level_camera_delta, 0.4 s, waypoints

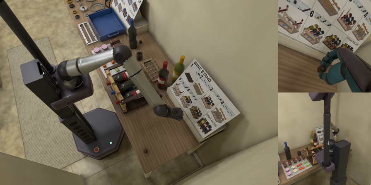R 207 1099 434, 0 100 0, 97 -1 24, 16, tips 15 31 124, 23 62 125, 6 62 125, -10 43 56, -22 42 51. Base. Camera 1255, -2 87 49, 100 2 0

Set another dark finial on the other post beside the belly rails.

R394426630500501502485t502513496i499491497m500495498r500500500l500500500 B500500500
